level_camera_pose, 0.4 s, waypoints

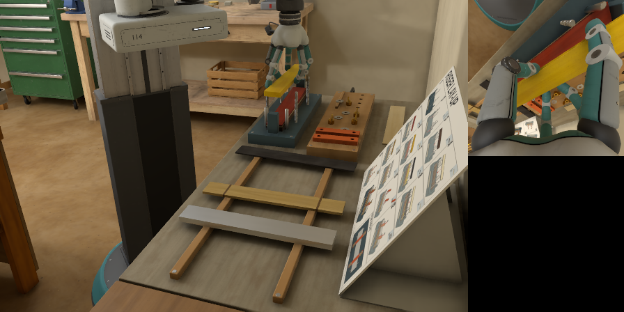R 142 380 1286, 0 100 -1, 93 0 -38, 45, tips 0 -30 146, 91 -32 144, 17 25 145, -17 25 146, -94 -32 143. Camera 491, -2 44 90, 100 5 0
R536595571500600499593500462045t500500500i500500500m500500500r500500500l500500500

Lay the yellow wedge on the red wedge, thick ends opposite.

R536602573500600500594500465030t500516493i498503501m499485495r502485495l502502501
